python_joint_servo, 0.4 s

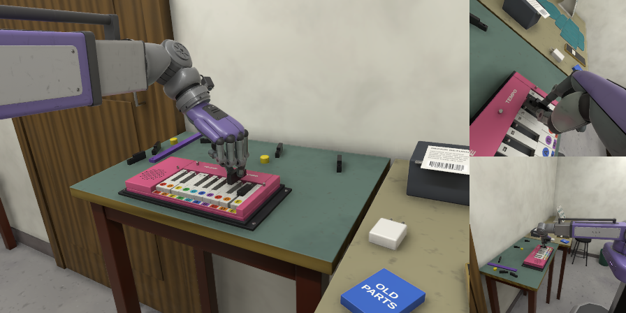R joints 4 83 83 -37 -88 98, 603 -149 928, -1 0 -100, -16 -99 0, 0, tips 21 43 122, 22 64 123, 7 37 86, -9 31 79, -18 32 71. Torso joints 694. Base. Camera 31 -453 1214, 83 42 -37, 43 -90 -7
arm.servo_j([0.069, 1.455, 0.083, -0.642, -1.543, 1.709])
arm.gripper.move(0.000)
arm.move_thumb(0.021, 0.043, 0.122)
arm.move_index(0.022, 0.064, 0.123)
arm.move_middle(0.007, 0.037, 0.086)
arm.move_ring(-0.009, 0.031, 0.079)
arm.move_little(-0.018, 0.032, 0.071)
torso.move(0.694)
base.move(0.000, 0.000, 0.000)

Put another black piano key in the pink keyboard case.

arm.servo_j([0.058, 1.446, 0.080, -0.635, -1.545, 1.721])
arm.move_thumb(0.022, 0.051, 0.119)
arm.move_index(0.021, 0.056, 0.121)
arm.move_middle(0.007, 0.036, 0.086)
arm.move_ring(-0.009, 0.031, 0.077)
arm.move_little(-0.018, 0.033, 0.071)
